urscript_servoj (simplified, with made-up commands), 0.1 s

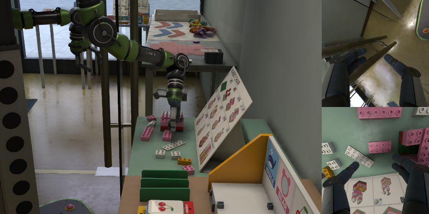R joints 9 9 62 -32 -94 -52, 434 -333 832, 0 0 -100, 67 75 0, 76, tips 0 -47 145, 12 46 147, -12 46 147. L joints -12 -28 119 0 -99 0, 337 167 966, 52 -11 -85, -83 17 -53, 41, tips 0 29 145, 12 -28 147, -12 -28 147. Torso joints 829. Base. Camera -383 -1380 1436, 54 75 -37, 82 -58 2
right: servoj([0.1491, 0.1536, 1.0742, -0.5667, -1.6421, -0.9096])
right: rq_move(102)
right: set_thumb([0.000, -0.047, 0.145])
right: set_index([0.012, 0.046, 0.147])
right: set_middle([-0.012, 0.046, 0.147])
left: servoj([-0.2037, -0.4853, 2.0831, 0.0007, -1.7337, -0.0054])
left: rq_move(173)
left: set_thumb([0.000, 0.029, 0.145])
left: set_index([0.012, -0.028, 0.147])
left: set_middle([-0.012, -0.028, 0.147])
set_torso([0.829])
set_base([0.000, 0.000, 0.0000])

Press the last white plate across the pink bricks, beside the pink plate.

right: servoj([0.2568, 0.1988, 0.9852, -0.4388, -1.7297, -0.6617])
right: rq_move(103)
left: rq_move(172)
left: set_thumb([0.000, 0.029, 0.146])
left: set_index([0.012, -0.029, 0.146])
left: set_middle([-0.012, -0.029, 0.146])
set_base([0.000, 0.000, 0.0003])
